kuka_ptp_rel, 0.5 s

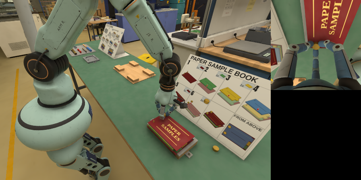R joints 36 33 107 6 35 162, 386 -283 66, 1 0 -100, -93 38 -1, 17, tips 0 -16 147, 15 8 146, -15 8 146. Torso joints 307. Base. Camera 66 -624 527, 37 73 -58, 88 -47 -2

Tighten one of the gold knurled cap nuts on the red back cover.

PTP_REL {A1 0.04, A2 0.01, A3 -0.03, A4 0.13, A5 0.04, A6 3.04}
GRIP(31.2)
SET_thumb({thumb_x 0.0, thumb_y -9.6, thumb_z 0.8})
SET_index({index_x 7.2, index_y 4.8, index_z 1.0})
SET_middle({middle_x -6.5, middle_y 4.3, middle_z 0.9})
